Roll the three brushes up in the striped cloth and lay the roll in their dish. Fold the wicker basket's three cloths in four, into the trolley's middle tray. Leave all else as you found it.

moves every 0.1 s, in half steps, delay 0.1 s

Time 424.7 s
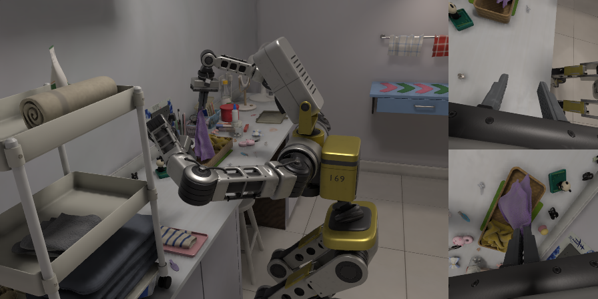C523 R472619653480598508408484465004e550592655 L463637556527576559592496462049e480615462

R497458486499522510500
R495458485497522509500e500476480
R497460483497522506500e498474476
R497462477497522506500
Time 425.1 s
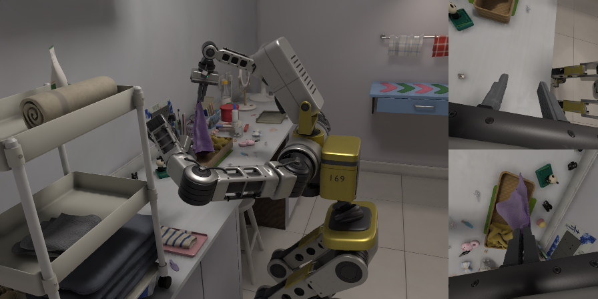C523 R471610651474596511404477482004e550587652 L463637556527576559592496462049e480615462

R497468472497522506500
R495474465497520506500
R495482462497516503500
R495490459496514502500
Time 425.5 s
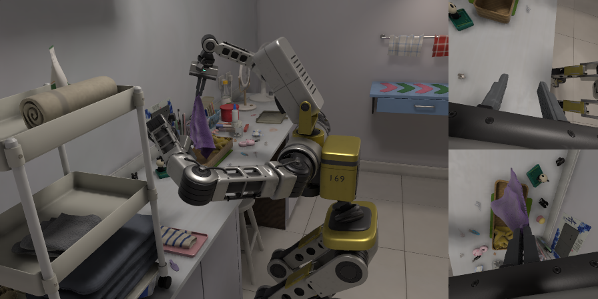C523 R470602644472595513404472498004e549583647 L463637556527576559592496462049e480615462

R496496455496514499500
R496500455496512499500
R496502455496510499500
R496504458496510499500e492490479
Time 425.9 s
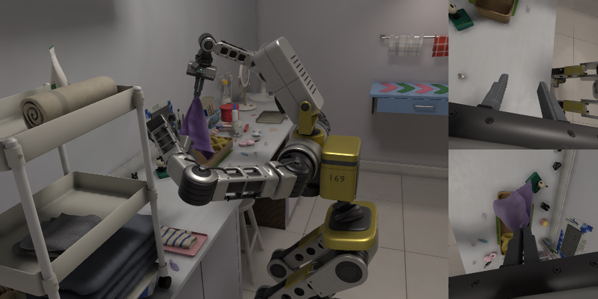C523 R469601635474596513404472509004e546581643 L463637556527576559592496462049e480615462

R496502455496510499500
R496500455496510499500
R495502456496510499500
R495504456496510499500
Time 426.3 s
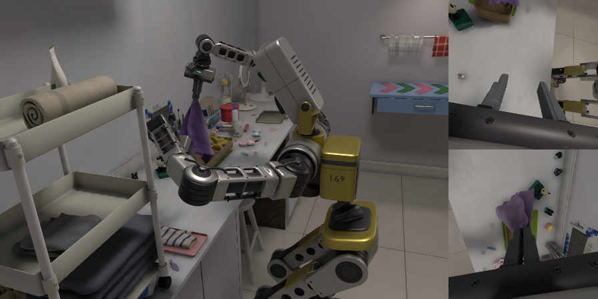C523 R469601625476596512405474518004e544579638 L463637556527576559592496462049e480615462

R496504455496510499500
R496504455497510497500
R498502456497510497500
R496502455496510499500e491492475
